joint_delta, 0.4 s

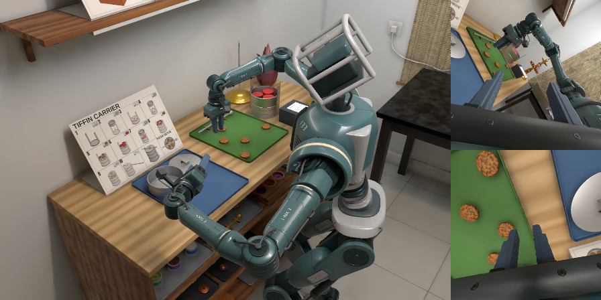R joints 105 41 -109 90 -79 81 -104, 507 -219 118, 0 -1 -100, 50 87 -1, 22. L joints 50 71 -53 101 -12 62 -44, 429 194 245, 3 -100 0, -70 -2 71, 68. Torso joints 327. Base. Camera -2 1194 1050, 26 -78 -57, -95 -30 -3

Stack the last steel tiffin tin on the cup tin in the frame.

R456327529361509497525500 L500500500500500499500500 B500500500
